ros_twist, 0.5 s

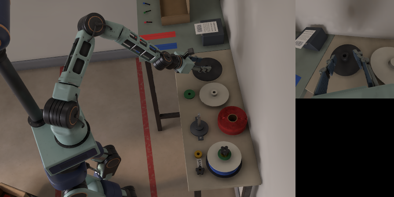R 718 146 868, 76 9 -64, 12 -99 0, 61. Camera 122 -928 2346, 15 56 -81, 90 -41 -12

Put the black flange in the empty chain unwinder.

twist: {linear: {x: 0.015, y: 0.006, z: -0.022}, angular: {x: 0.00, y: 0.00, z: 0.00}}
gripper: {position: 0.061}
